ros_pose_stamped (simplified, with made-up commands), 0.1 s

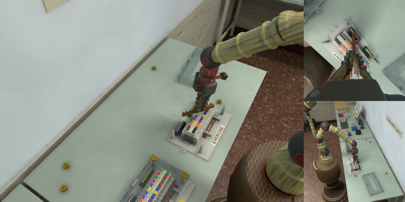R 416 -175 143, 2 0 -100, 66 -75 1, 9. Base. Camera 371 571 975, 23 -63 -74, -94 -34 0
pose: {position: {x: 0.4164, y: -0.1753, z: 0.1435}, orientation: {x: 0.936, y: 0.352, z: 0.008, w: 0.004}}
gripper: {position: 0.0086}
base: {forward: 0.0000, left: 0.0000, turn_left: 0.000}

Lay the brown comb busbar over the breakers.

pose: {position: {x: 0.3719, y: -0.1837, z: 0.1432}, orientation: {x: 0.867, y: 0.498, z: 0.003, w: 0.004}}
gripper: {position: 0.0002}
